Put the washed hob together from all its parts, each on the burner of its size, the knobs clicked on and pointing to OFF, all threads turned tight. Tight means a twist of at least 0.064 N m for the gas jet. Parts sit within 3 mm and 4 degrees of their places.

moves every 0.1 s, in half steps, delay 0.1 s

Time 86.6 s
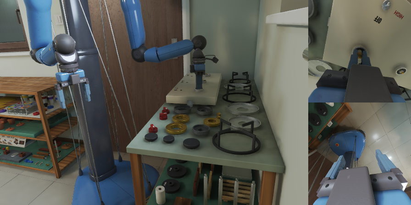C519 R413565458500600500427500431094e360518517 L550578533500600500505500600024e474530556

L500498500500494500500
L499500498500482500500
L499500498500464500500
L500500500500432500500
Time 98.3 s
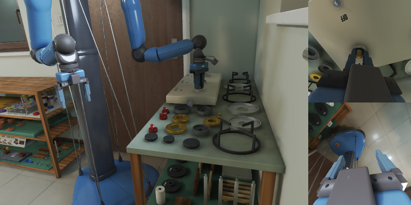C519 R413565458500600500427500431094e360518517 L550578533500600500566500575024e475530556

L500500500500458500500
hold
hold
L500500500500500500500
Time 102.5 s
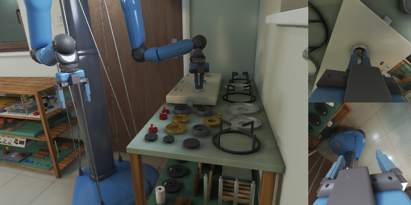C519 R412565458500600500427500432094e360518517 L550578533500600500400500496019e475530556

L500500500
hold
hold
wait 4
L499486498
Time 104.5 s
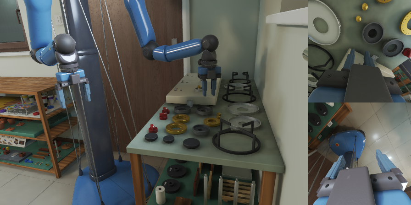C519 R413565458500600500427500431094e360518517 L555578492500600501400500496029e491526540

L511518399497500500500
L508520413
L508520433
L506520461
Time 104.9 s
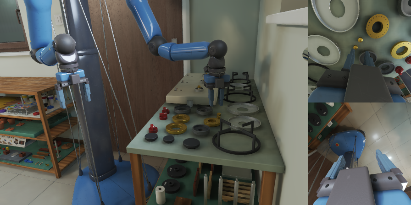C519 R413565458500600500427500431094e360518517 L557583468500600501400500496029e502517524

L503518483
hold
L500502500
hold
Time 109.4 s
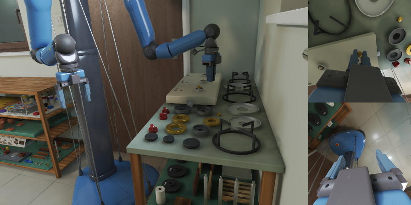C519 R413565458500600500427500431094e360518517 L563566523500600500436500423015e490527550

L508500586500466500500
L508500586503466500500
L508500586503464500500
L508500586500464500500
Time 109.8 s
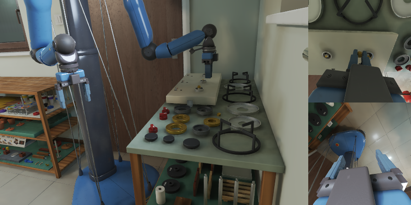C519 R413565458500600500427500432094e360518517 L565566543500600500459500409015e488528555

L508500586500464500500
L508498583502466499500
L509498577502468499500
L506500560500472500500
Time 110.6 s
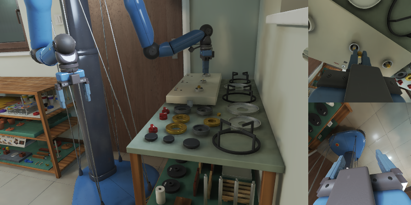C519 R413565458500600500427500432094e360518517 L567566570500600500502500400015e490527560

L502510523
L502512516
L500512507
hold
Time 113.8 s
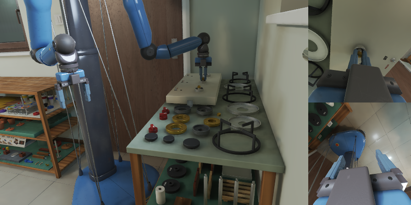C519 R412565458500600500427500431094e360518517 L565577574500600500404500530014e487528560

L500502500500602500500
L500502500500594500500
L500502500500578500500
L500500500500546500500
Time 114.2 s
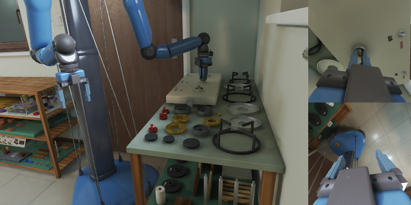C519 R412565458500600500427500431094e360518517 L565577574500600500448500585014e487528560

L500500500500516500500
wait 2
L500500500500500500510
L500500500500500500509
hold
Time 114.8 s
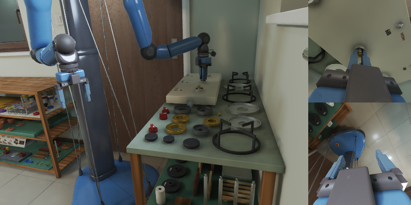C519 R413565458500600500427500431094e360518517 L565577574500600500460500592014e487528560

hold
hold
hold
L500502500500492500500
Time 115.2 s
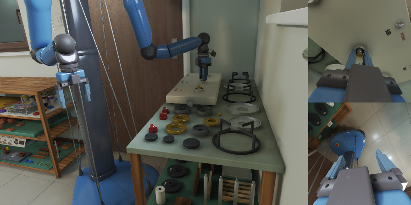C519 R413565458500600500427500431094e360518517 L565577574500600500460500592023e487528560

L500504500500478500500
L500504500500452500500
L500502500500418500500
L500500500500398500500
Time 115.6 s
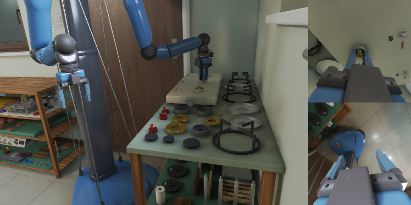C519 R413565458500600500427500431094e360518517 L565578574500600500429500570023e486528560

L500500500500394500500
L500500500500392500500
L500500500500392500500
L500498500500392500500
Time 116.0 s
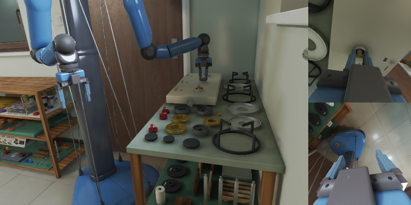C519 R413565458500600500427500431094e360518517 L565578574500600500400500506023e486528560

L500498500500392500500
L500500500500394500500
L500500500500394500500
L499500498500392500500
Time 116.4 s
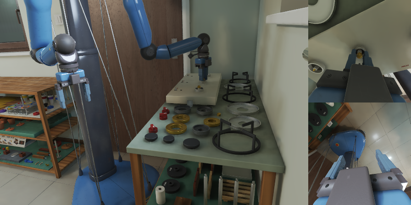C519 R413565458500600500427500431094e360518517 L565578574500600500428500431023e486528560

L499500498500392500500
L500500500500392500500
L500500500500392500500
L500498500500394500500
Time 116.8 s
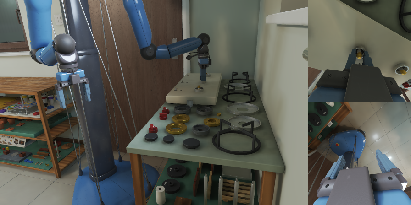C519 R413565458500600500427500431094e360518517 L565578574500600500502500400023e486528560

L500498500500392500500
L500500500500392500500
L500500500500392500500
L500500500500394500500
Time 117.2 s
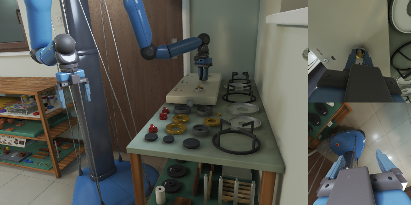C519 R413565458500600500427500431094e360518517 L565578574500600500581500442023e486528560

L498500501500392500500
L498500501500392500500
L500498500500392500500
L500498500500392500500
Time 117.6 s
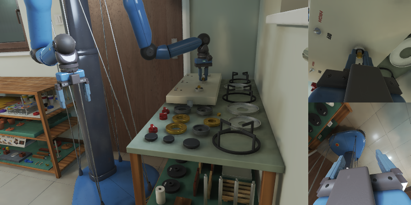C519 R413565458500600500427500431094e360518517 L564578574500600500600500510023e486528560

L500500500500394500500
L500500500500394500500
L500500500502392499500
L500500500502398499500
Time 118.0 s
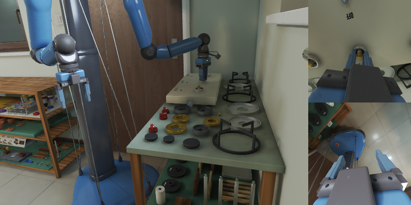C519 R413565458500600500427500431094e360518517 L565578574500600500552500586023e486528560

L500500500500412500500
L500500500500438500500
L500498500500472500500
hold
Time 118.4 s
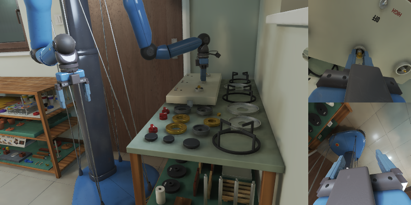C519 R413565458500600500427500431094e360518517 L565578574500600500507500600023e486528560

L500500500
hold
L500500500500500500476
hold
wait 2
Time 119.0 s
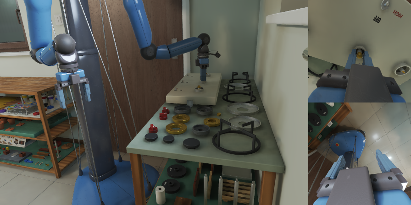C519 R413565458500600500427500431094e360518517 L565578574500600500507500600019e487528560

hold
hold
L500500500500508500500
L500500500500524500500
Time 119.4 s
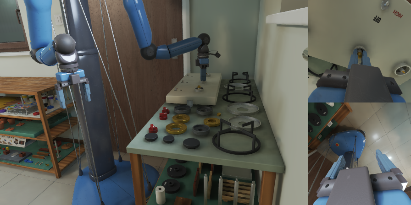C519 R413565458500600500427500431094e360518517 L565578574500600500510500600014e487528560

L500500500500550500500
L500500500500582500500
L500498500500600500500
L500498500500606500500
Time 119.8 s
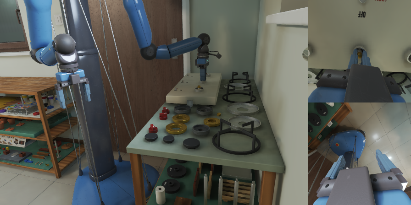C519 R413565458500600500427500431094e360518517 L565578574500600500553500585014e486528560

L500498500500608500500
L500498500500608500500
L500498500500606500500
L500498500500606500500
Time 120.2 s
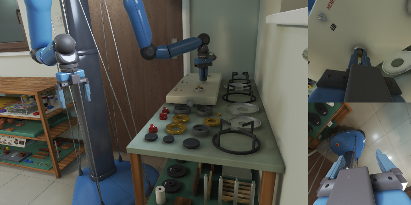C519 R413565458500600500427500431094e360518517 L565578574500600500598500519014e486528560

L500498500500608500500
L500498500500608500500
L500498500500608500500
L500498500500608500500
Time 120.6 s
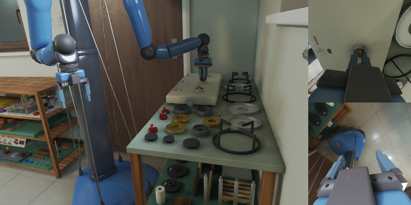C519 R413565458500600500427500431094e360518517 L564578574500600500574500433014e486528560

L500498500500608500500
L500498500500608500500
L500498500500608500500
L500498500500608500500
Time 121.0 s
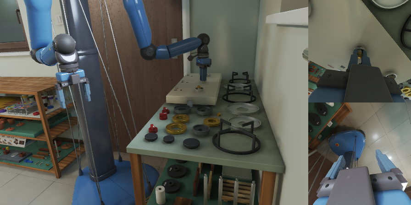C519 R413565458500600500427500431094e360518517 L564578574500600500511500401014e486528560

L500498500500608500500
L500498500500606500500
L500498500500606500500
L502498499500608500500
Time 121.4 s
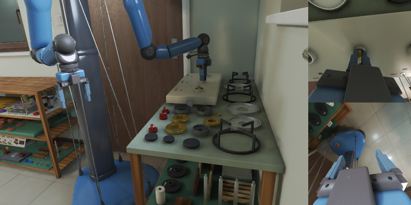C519 R413565458500600500427500431094e360518517 L564578574500600500435500424014e486528560

L500498500500608500500
L500498500500608500500
L500498500500608500500
L500498500500608500500
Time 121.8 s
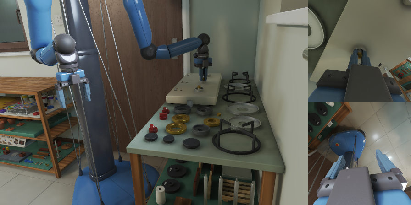C519 R413565458500600500427500432094e360518517 L565578574500600500400500497014e486528560

L500498500500608500500
L500498500500608500500
L500498500500600500500
L500498500500590500500
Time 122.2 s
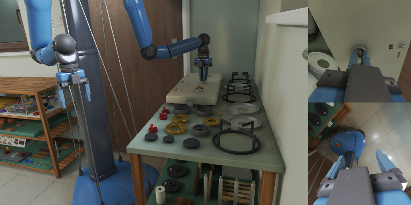C519 R413565458500600500427500432094e360518517 L565578574500600500429500570014e487528560

L500498500500564500500
L500498500500528500500
hold
hold
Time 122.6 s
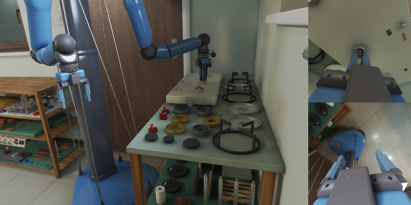C519 R413565458500600500427500431094e360518517 L565578574500600500460500592014e487528560

hold
hold
L500496500
hold
hold
L500496500500500500510
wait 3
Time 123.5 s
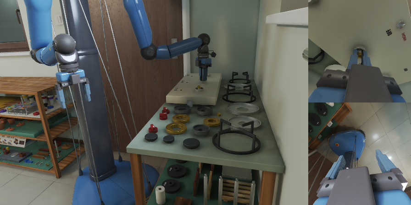C519 R413565458500600500427500431094e360518517 L565578574500600500460500592024e487528560

L500500500500492500500
L500500500500478500500
L500500500500450500500
L500500500500418500500
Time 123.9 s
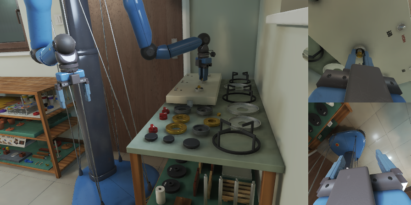C519 R413565458500600500427500431094e360518517 L565578574500600500448500586024e487528560

L497500500500400500500
L497500500500394500500
L500500500500392500500
L500500500500392500500
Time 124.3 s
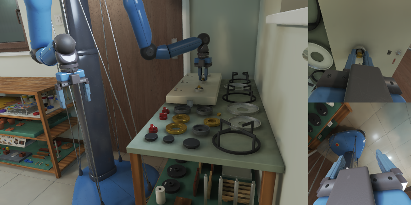C519 R413565458500600500427500431094e360518517 L565578574500600500407500536024e486528560

L500498500500394500500
L500498500500394500500
L500500500500392500500
L500500500500392500500
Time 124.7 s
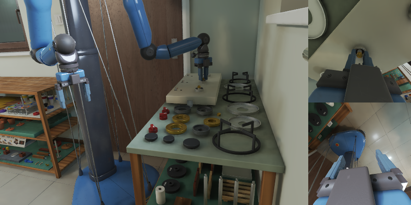C519 R413565458500600500427500431094e360518517 L565578574500600500410500456024e486528560

L500500500498392501500
L500500500500392500500
L500500500500392500500
L500500500500394500500
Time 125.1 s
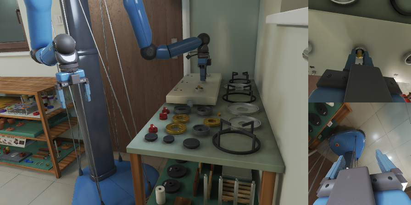C519 R413565458500600500427500431094e360518517 L565578574500600500472500404024e486528560

L500498500500394500500
L500498500500392500500
L500500500500392500500
L500500500500392500500
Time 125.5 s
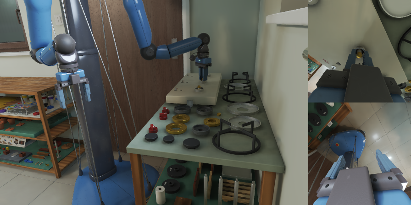C519 R413565458500600500427500431094e360518517 L565578574500600500551500414024e486528560

L500500500500392500500
L500500500500392500500
L500498500500394500500
L500498500500394500500
